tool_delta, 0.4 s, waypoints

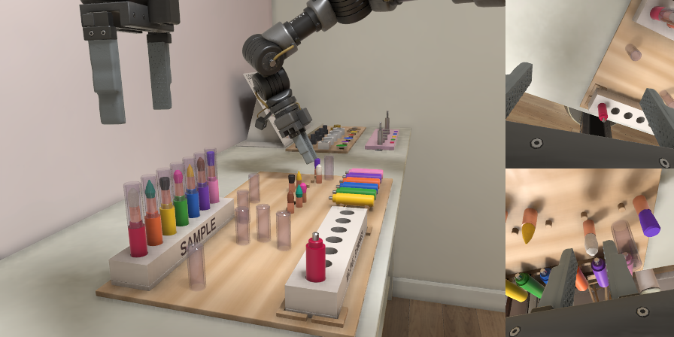R 134 240 1085, 44 88 -17, 35 0 94, 28. L -118 41 466, 0 100 0, 18 0 98, 110. Base. Camera 315, -1 24 97, 100 4 0

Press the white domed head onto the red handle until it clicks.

R504501524 L500500500 B500500500
